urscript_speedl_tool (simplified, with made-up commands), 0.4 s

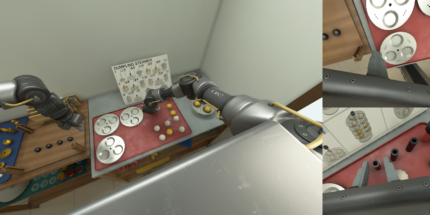R -75 703 550, -2 68 73, 100 0 3, 33. L -423 558 264, 0 100 0, 99 0 -14, 0. Base. Head -22 54. Camera 745, 0 81 58, 100 0 0

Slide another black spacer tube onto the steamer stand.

right: speedl(in_tool([-0.002, 0.000, 0.006, 0.00, 0.00, 0.00]), a=5)
right: rq_move(179)
left: speedl(in_tool([0.000, 0.000, 0.000, 0.00, 0.00, 0.00]), a=5)
left: rq_move(254)
set_base([0.000, 0.000, 0.000])
set_head([0.00, 0.00])
